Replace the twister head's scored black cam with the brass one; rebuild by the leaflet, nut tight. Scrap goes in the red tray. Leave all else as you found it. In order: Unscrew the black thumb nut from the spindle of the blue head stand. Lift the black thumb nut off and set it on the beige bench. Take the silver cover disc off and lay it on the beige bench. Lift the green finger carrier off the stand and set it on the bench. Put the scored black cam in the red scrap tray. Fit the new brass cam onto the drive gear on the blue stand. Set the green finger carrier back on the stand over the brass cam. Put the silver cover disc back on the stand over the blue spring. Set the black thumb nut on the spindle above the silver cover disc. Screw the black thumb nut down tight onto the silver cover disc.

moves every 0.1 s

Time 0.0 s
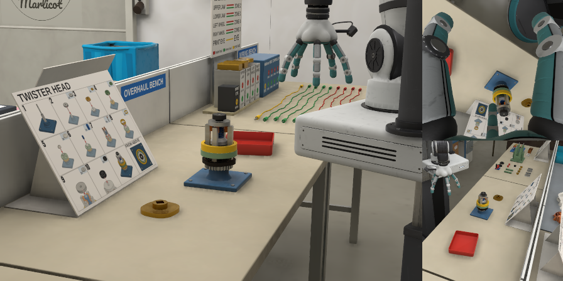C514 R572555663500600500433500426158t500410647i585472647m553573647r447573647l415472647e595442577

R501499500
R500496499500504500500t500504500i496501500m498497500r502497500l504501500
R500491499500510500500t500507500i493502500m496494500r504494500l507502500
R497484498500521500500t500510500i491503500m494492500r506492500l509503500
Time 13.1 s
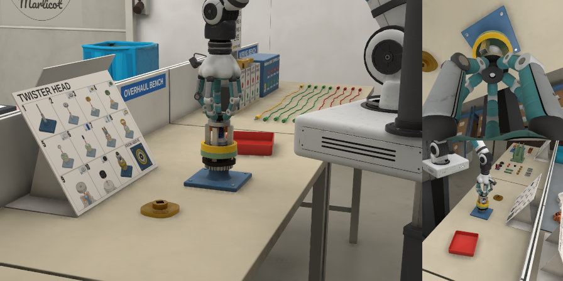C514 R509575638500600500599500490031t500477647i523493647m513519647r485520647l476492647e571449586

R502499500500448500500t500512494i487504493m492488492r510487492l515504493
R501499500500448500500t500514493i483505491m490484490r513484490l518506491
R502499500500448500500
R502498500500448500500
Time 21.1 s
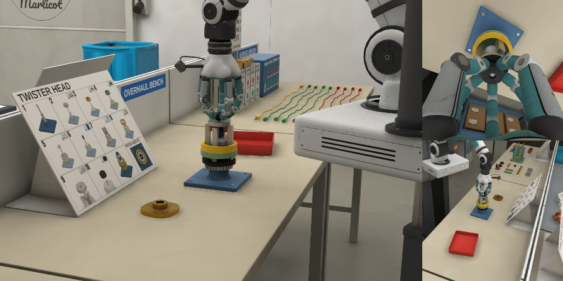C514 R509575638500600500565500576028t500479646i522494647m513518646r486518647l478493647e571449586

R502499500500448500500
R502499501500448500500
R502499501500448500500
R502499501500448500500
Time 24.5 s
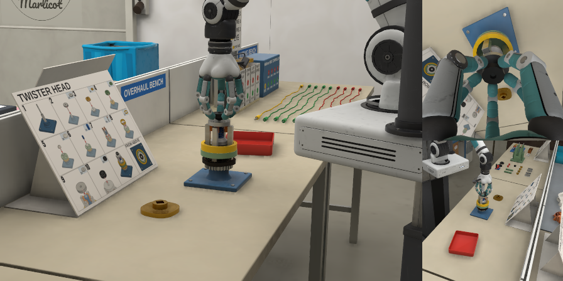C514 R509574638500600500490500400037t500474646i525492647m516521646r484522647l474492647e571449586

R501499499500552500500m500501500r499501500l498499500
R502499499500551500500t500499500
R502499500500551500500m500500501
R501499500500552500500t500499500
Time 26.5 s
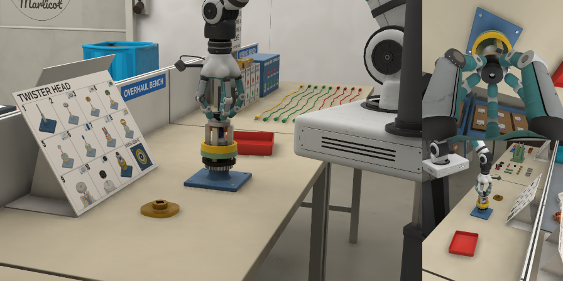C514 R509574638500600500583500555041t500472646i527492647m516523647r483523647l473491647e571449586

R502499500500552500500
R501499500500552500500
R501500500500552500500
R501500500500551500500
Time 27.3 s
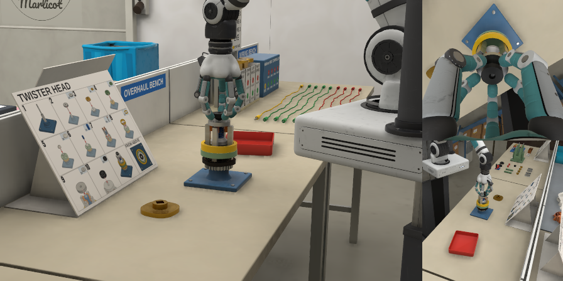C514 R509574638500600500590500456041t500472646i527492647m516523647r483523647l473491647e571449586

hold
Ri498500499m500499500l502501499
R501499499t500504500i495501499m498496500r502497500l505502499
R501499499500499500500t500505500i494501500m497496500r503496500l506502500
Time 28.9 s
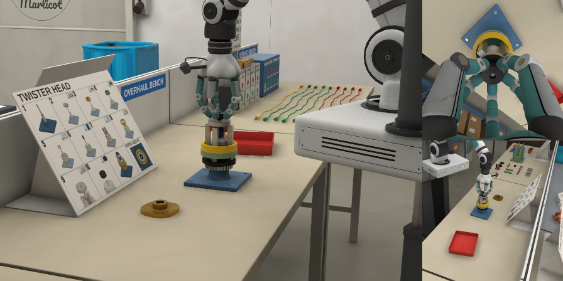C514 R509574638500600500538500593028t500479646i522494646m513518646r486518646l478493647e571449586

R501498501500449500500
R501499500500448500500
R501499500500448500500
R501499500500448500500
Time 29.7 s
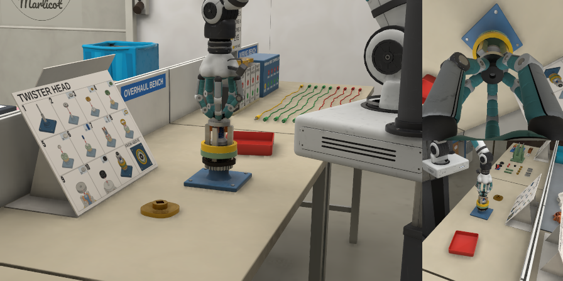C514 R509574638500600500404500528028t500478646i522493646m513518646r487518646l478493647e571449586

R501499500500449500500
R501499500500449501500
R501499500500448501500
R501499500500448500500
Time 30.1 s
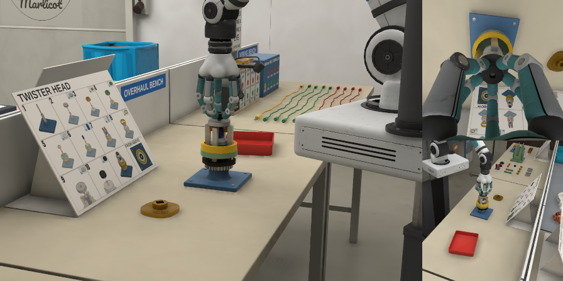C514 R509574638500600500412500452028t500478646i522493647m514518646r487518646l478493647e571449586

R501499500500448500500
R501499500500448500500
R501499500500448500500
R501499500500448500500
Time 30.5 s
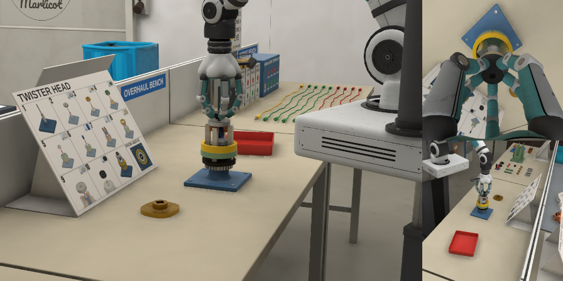C514 R509574638501600500472500404028t500478646i522493647m514518646r487518646l478493646e571449586

R501499500500448501500
R501499500500448501500
R501499500500449500500t500512494m488487491r511487491l518504491
R501499500500455500500
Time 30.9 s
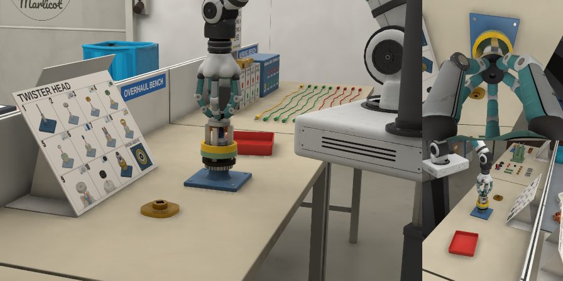C514 R509574638500600500547500412028t500478646i522493647m514518646r487518646l478493646e571449586

R501499500500474500500
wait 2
Rt500511495i483502492m489487492r511488492l517504492
Rt500505498i492501497m495494497r505494497l508502497
Rt500499500i500501500m499500500r499500500l501500500
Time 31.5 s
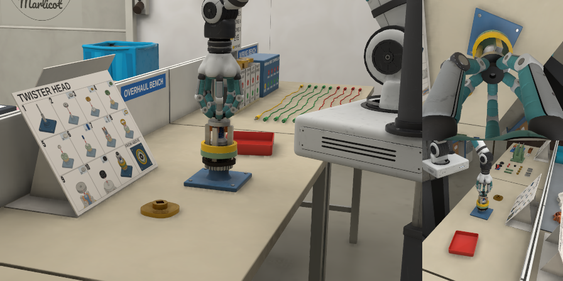C514 R509574638500600500559500419029t500478646i522493647m514518647r487518646l478493647e571449586

R501499500500504501500i501500500m500501500l499500500
R501500500500523501500t500499500r500500499
R501500500500542500500i500499499m500500499r500500499l499499499
R501500500500550500500t500498499i501499499m500501499r499501499l499499499
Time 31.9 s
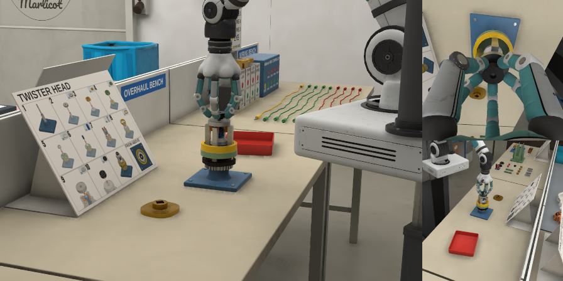C514 R509574638500600500529500404032t500476647i524493647m515519647r486520646l476493647e571449586

R501499500500551500500t500496500i504499500m501503500r497503500l496498500
R501499500500551500500m500504499r497503500l497499500
R502499499500551500500t500498500i502500500r499502500
R502499499500551500500t500499500i501500500m501501500r500501500
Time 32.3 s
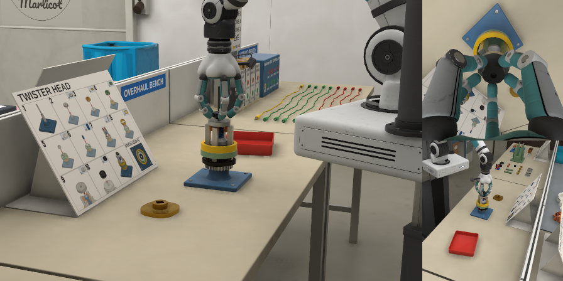C514 R509574638500600500463500407039t500473646i527492647m516522646r483522646l474491647e571449586

R502499500500551500500t500499500
R501499500500551501500
R501499500500552501500
R502499500500552500500
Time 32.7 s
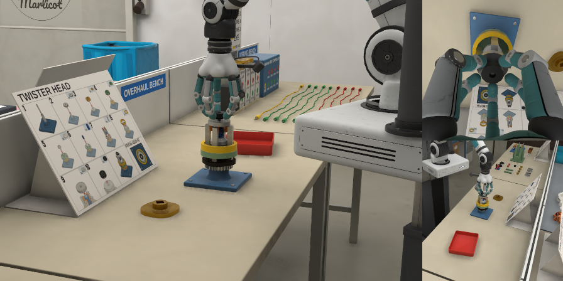C514 R509574638500600500405500470040t500472646i527492647m517523647r484523646l473491646e571449586

R502499500500551500500
R501499500500551500500
R501499500500551500500
R501500500500551501500
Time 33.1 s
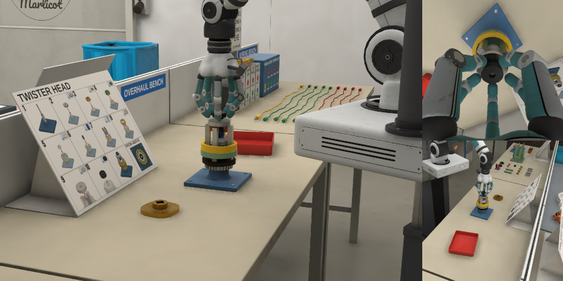C514 R509574638500600500411500545040t500472646i527492647m517523647r484523646l473491646e571449586

R502500500500551501500
R502499500499552500500
R501499500500552500500
R501499500500546500500
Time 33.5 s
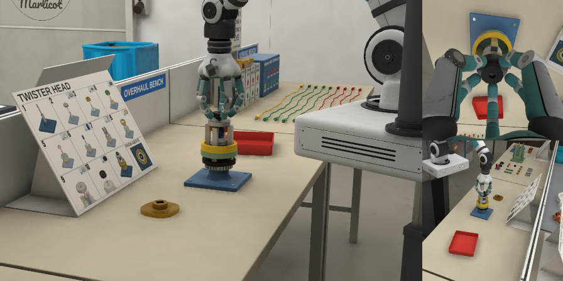C514 R509574638500600500469500595040t500472646i527492647m517523647r484523646l473491646e571449586

R502499500500527501500
R502499500500509501500
hold
R501499500
Rt500501500i498500500m498499500r500499500l502501500
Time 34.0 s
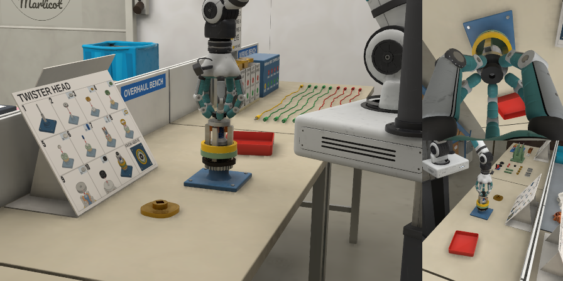C514 R509574638500600500493500600040t500472646i527492647m517523647r484523646l473491646e571449586

Rt500504500i495501500m497496500r502497500l504501500
R502499500500499500500m497496500l504501500
R502498500t500504500i495502500m497496500r502497500l505501500
Rt500505500i495502500m497496500r502497500l505502500
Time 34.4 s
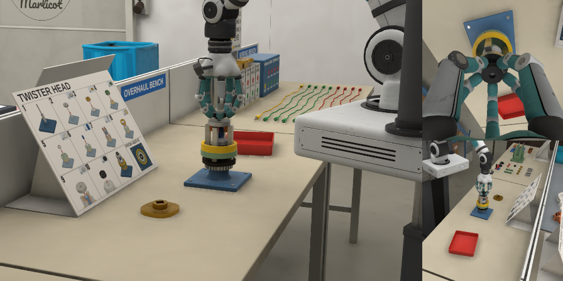C514 R509574638500600500492500600034t500475647i523493647m515520647r485520646l477492647e571449586

R501498500500499500500t500499500i495502500m500499500r502497501l500500499
R501497500t500501499i498500499m499498499r500501500l502501499
R501497500t500510495i487504493m491488493r507491494l514505493
R501497500500495500500t500518491i477507486m485480486r514482487l525508487
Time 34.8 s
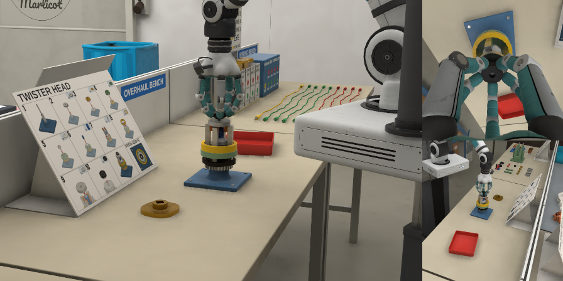C514 R509574638500600500490500600030t500477646i521494647m514519647r486519646l478493647e571449586

R501497500500476500500t500520489i473508482m483477482r516478484l528509483
R501496500500457500500t500520488i471508480m482475480r517477482l529510480
R501496500500450501500t500520489m482475481l528511481
R501496500500449501500i472507481l528512481
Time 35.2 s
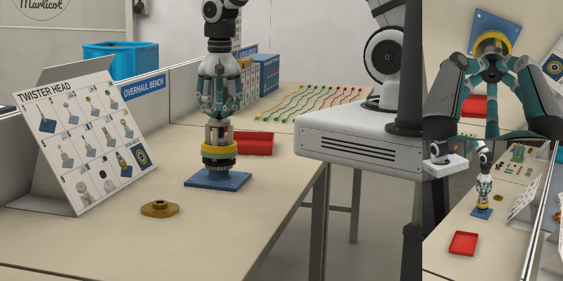C514 R509574637500600500434500575028t500478646i520495646m513518646r486517646l479492646e571449586

R501496501500449500500
R501496501500449500500
R501496501500449500500
R501496501500448501500
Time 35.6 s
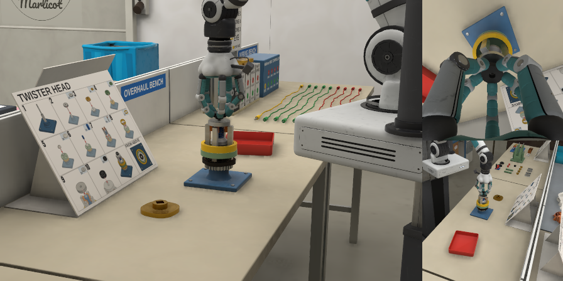C514 R509574637501600500400501507028t500478646i520495646m513518646r486517646l479492646e571449586

R501496501500448501500i471506481l528513481
R501496501501449501500
R500496501501449500500
R500496501500449500500
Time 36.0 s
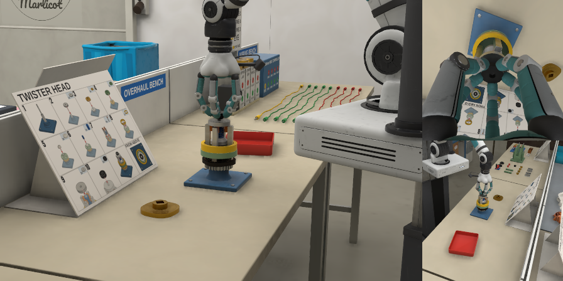C514 R509573638500600500424500435028t500478646i520494646m514517646r487518646l479492646e571448586

R500497501500449500500
R500497500500449500500
R500496500500449500500
R500497500500448501500i471506481m481477481l527514481
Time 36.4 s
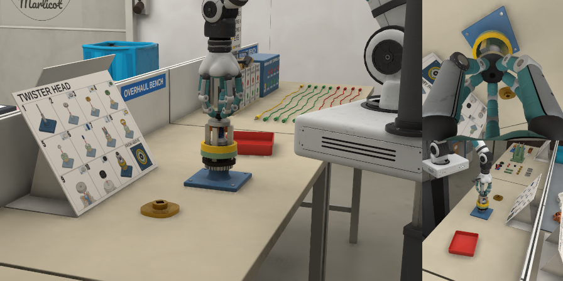C514 R509573638501600500491500400028t500478646i520494646m514518647r487518646l479492646e571449586

R500497500500448501500
R500497500500449500500
R500497500500456500500
R500497500500475500500
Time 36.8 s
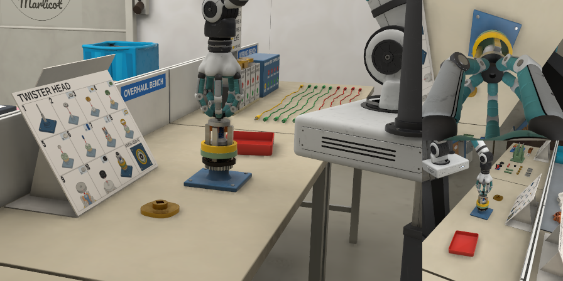C514 R509573638500600500557500418028t500478646i520494646m514518647r487518646l479493646e571449586

R501497499500492500500
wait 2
Rt500513494i480504489m486484489r512484490l519509489
R500498499t500503499i495501498m496496498r503496498l505502498
R500500499t500499500i501500500m501500500r500501500l499500500
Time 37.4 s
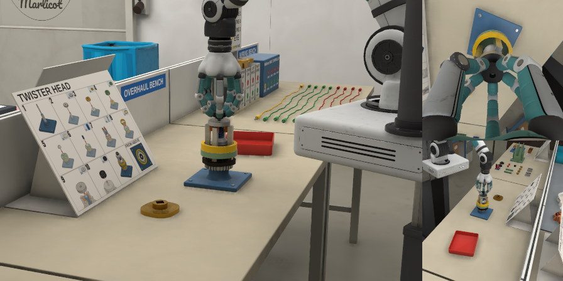C514 R509573638500600500559500419030t500478646i521494647m514519647r487519646l479493647e571448586

R501501500500505501500
R501502500500523501500t500499499m500500499r499500499
R501501499500541500500i500500499r499500499l499500499
R501501499500550500500t500496500i503499500m501502500r497502500l496498500
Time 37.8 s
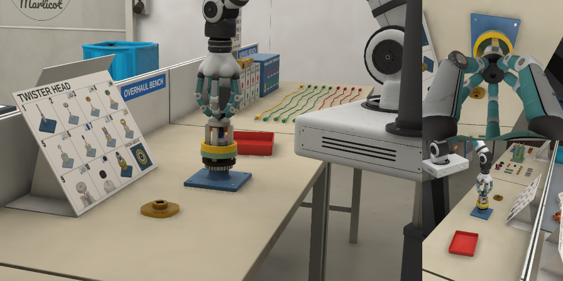C514 R509574638500600500531500405034t500476646i523494647m516520647r486521646l477493646e571449586

R501501499500552500500t500496500i503499499m501503499r497502500
R502500499499552500500r497502500l497499500
R502499499499551500500t500500499i501500499m500501500r499500500
R502499500500551500500t500501500r501500500
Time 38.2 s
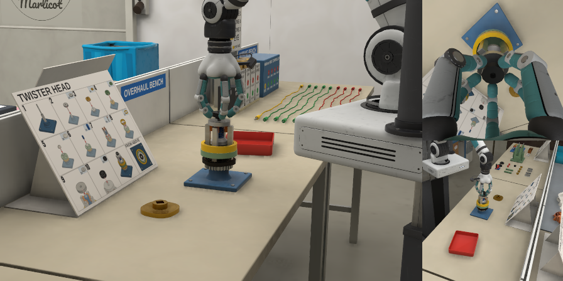C514 R509574638500600500455500411040t500472646i526492646m517522646r483522646l474491646e571449586

R501499500500551500500t500500501i502499500r501500500l499500500
R501499500500551500500t500499501m500501500
R502499500500550500500r499501501
R502499500500550500500
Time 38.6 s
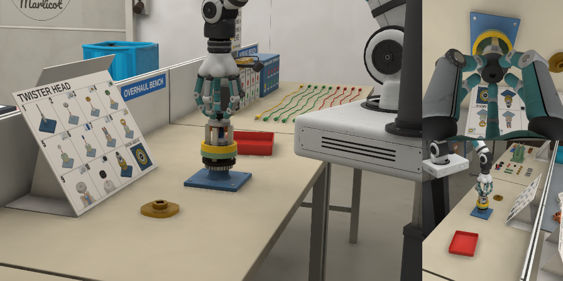C514 R509574638500600500405500468040t500472646i527492646m517523647r484523646l473491646e571449586

R502499500500551500500
R501499500500551500500
R501499500500551501500
R501499500500551501500
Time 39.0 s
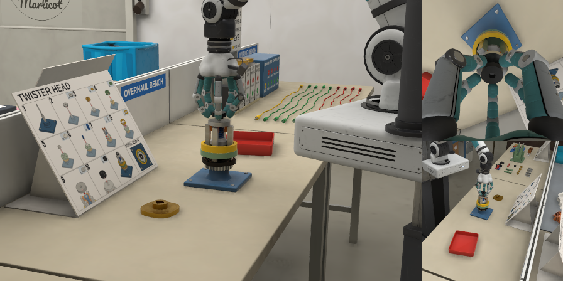C514 R509574638500600500410500543041t500472646i527492646m517523647r483523647l473491646e571449586

R502499500500551500500
R502500500500550500500
R501500500500547500500
R501499500500530500500
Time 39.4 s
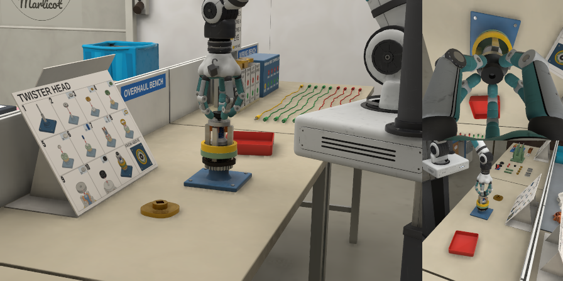C514 R509574638500600500464500593041t500472646i527492646m517523647r483523647l473491646e571449586

hold
hold
hold
Rt500503500i498500500m498497500r502497500l503501500
Rt500505500i496501500m497496500r503496500l504501500
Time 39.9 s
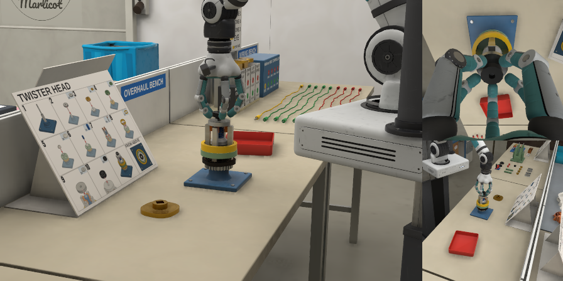C514 R509574638500600500472500596040t500473646i527492646m517523647r484523647l473491646e571449586

R502498500m497496500r503496500l504501500
R502498500500499501500i496501500m497496500r503495500l504501500
R502498500t500499500i496501500m497496500r503495500l504502500
R501497500500499500500i496501501m499499500r501499500l500501500
